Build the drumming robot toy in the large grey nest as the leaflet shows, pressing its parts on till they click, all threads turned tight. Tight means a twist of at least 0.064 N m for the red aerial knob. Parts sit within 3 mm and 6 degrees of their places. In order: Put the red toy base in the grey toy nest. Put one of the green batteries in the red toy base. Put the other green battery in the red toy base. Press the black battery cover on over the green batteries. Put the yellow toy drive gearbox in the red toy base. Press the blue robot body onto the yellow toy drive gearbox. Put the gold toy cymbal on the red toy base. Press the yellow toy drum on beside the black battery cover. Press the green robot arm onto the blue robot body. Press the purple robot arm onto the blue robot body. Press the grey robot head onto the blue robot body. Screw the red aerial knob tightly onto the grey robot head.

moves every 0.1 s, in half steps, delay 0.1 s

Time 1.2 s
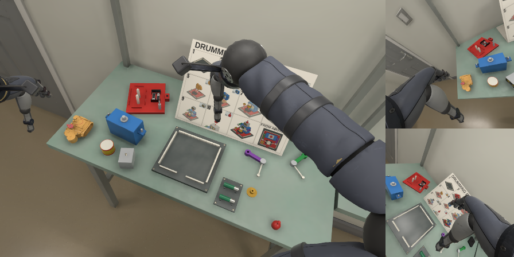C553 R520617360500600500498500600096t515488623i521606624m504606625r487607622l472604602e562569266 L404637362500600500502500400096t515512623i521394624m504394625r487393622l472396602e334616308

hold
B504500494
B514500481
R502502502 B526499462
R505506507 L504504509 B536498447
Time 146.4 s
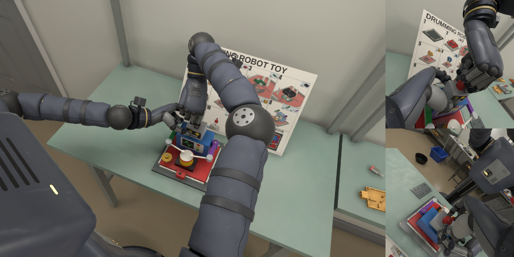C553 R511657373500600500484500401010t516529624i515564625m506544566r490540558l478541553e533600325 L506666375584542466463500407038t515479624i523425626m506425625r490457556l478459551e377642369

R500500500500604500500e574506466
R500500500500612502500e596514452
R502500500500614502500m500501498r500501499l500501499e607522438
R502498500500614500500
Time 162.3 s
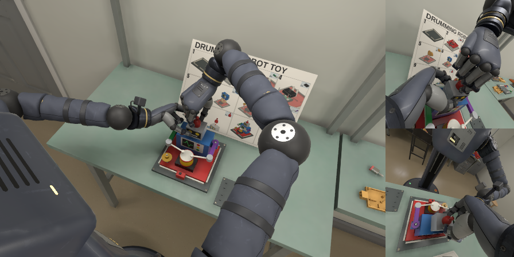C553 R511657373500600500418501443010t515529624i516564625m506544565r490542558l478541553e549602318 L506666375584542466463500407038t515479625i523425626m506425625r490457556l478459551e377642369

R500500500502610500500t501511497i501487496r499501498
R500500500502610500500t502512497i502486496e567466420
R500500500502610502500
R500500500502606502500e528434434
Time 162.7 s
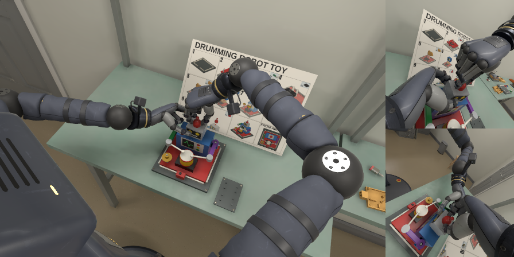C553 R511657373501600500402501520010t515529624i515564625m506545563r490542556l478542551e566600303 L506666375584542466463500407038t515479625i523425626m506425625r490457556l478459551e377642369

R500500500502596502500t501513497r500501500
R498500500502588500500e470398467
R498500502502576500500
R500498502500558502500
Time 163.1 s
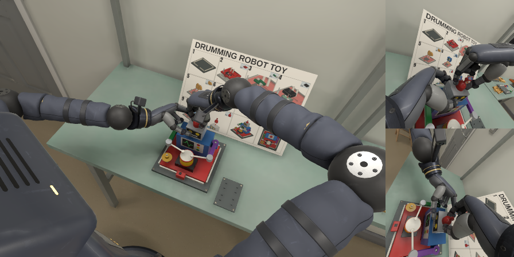C553 R511657373501600500437500578010t514529624i515563625m506545563r490543556l478542551e567583292 L506666375584542466463500407038t515479625i523425626m506425625r490457556l478459551e377642369

R500500502500544502500e426418501
R500500500500540500500
R500500500500540500500e428442504
R500500500500540500500e458472504
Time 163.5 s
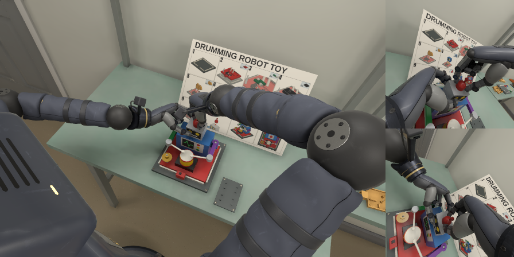C553 R511657373500600500466500594010t514529624i516563625m506545563r490543556l478542551e551564292 L506666375584542466463500407038t515479625i523425626m506425625r490457556l478459551e377642369

R502500500500546500500e466480505
R502500500500552500500e460480508
R500500502502554500500e471490510
R500500502502556500500e491506514
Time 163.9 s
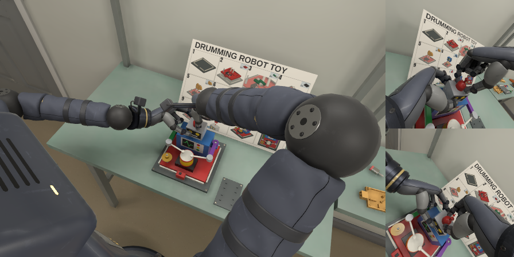C553 R511657373500600500500500600010t514529624i516563625m506545563r490543556l478542551e542559293 L506666375584542466463500407038t515479625i523425626m506425625r490457556l478459551e377642369

R500500502500574500500e503522527
R500500502500596500500e505540546
R500500502502606500500e502556562
R500500502502610500500e500572569
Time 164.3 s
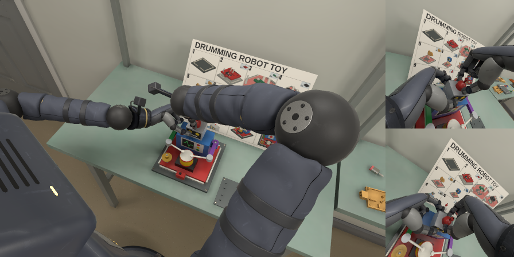C553 R511657373500600500555500583010t514529624i516563625m506545563r490543556l478542551e541563299 L506666375584542466463500407038t515479625i523425626m506425625r490457556l478459551e377642369

R500500502500610502500t504514496i502488496e495586575
R500500500500604502500e488586569
R500500498498570500500
R500500498498528500500
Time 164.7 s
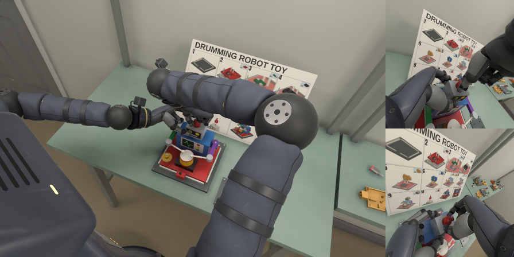C553 R511657373500600501597500523010t512529624i516563625m506545563r490543556l478542551e541580313 L506666375584542466463500407038t515479625i523425626m506425625r490457556l478459551e377642369

hold
Rt507514496
hold
R500500500500502500500t506511497i500491497
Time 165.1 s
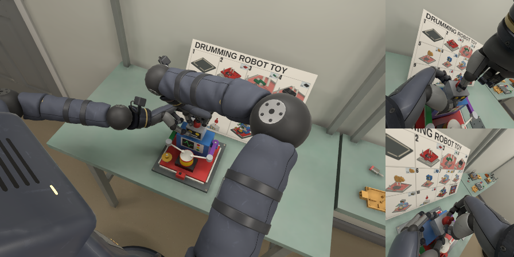C553 R511657373500600500598500518010t512529624i516563625m506545563r490543556l478542551e539582315 L506666375584542466463500407038t515479625i523425626m506425625r490457556l478459551e377642369

Rt502504499i500497499 L502500498
Rt500499500i500501500
Rt500498500i501502500 L504500499
R502500498t503502500i499499500m500499511r500497510l501497508
Rt504508499i500493498m500499510r500497509l501497507
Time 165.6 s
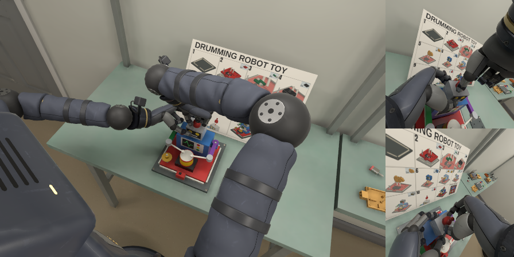C553 R511657373500600500599500517013t512527624i516565625m506545563r490543556l478542551e539582315 L507666375584542466463500407038t515479625i523426626m506425625r490457556l478459551e377642369

Rt504514497i501488496m500500505r500499504l501499504
Rt503515496i502486496m500500497r500500497l501501498
R502500500500502500500m500500497r500500497 L502500498
R502502500500518500500m500500497r500500497l500500498
